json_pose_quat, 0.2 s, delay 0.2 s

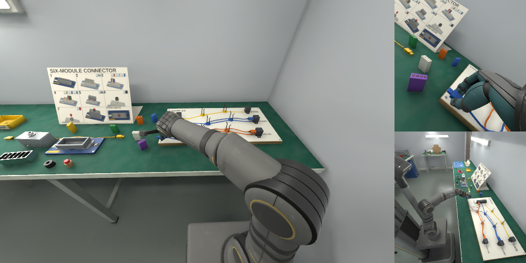R 456 301 65, 9 28 -96, 99 8 12, 11, tips 13 27 104, 17 50 105, 4 50 106. Base. Camera 23 156 475, 75 -2 -66, -3 -100 0
{"arm": {"position": [0.456, 0.301, 0.065], "rotation": [0.059, -0.666, -0.732, -0.134], "gripper": 0.011, "thumb": [0.013, 0.027, 0.104], "index": [0.017, 0.050, 0.105], "middle": [0.004, 0.050, 0.106]}, "base": [0.000, 0.000, 0.000]}

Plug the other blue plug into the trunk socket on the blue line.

{"arm": {"position": [0.510, 0.265, 0.079], "rotation": [0.146, -0.758, -0.578, -0.266], "gripper": 0.000, "thumb": [0.014, 0.047, 0.097], "index": [0.017, 0.038, 0.100], "middle": [0.004, 0.042, 0.103]}}
